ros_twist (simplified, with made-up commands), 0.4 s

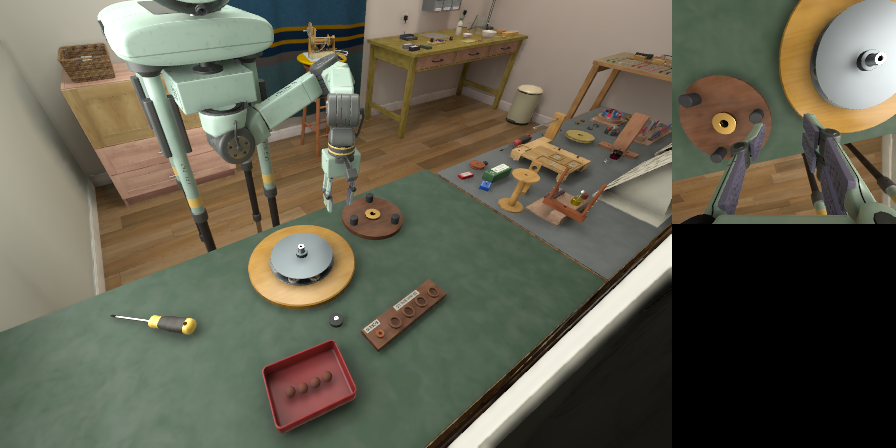R 554 164 118, -1 0 -100, -28 -96 1, 47. Base. Camera 1083 -218 619, -61 43 -67, 56 83 2

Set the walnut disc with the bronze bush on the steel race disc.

twist: {linear: {x: -0.049, y: 0.144, z: -0.001}, angular: {x: 0.01, y: 0.00, z: 1.18}}
gripper: {position: 0.047}
cmd_vel: {linear: {x: 0.000, y: 0.000}, angular: {z: 0.000}}
